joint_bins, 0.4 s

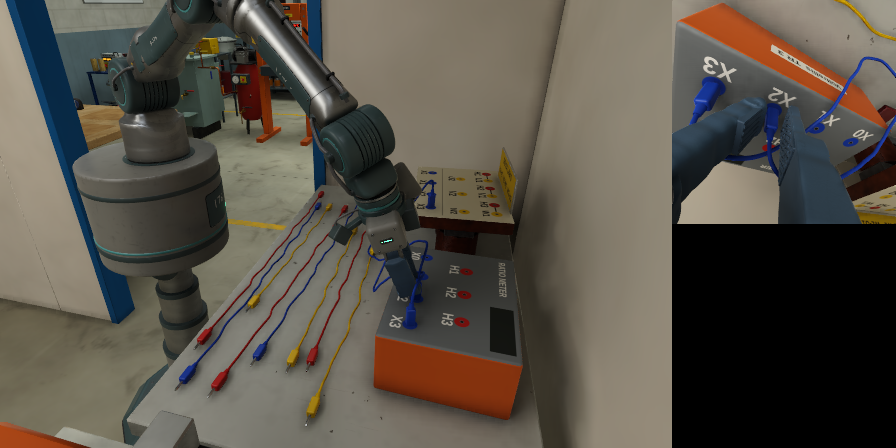R joints 45 57 69 25 46 -58, 604 -470 141, 34 9 -94, 4 99 11, 19. Torso joints 310. Base. Camera 503 -1032 532, -2 89 -46, 100 1 -2

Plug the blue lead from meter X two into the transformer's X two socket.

126 110 158 143 138 148 52 128 128 128 128
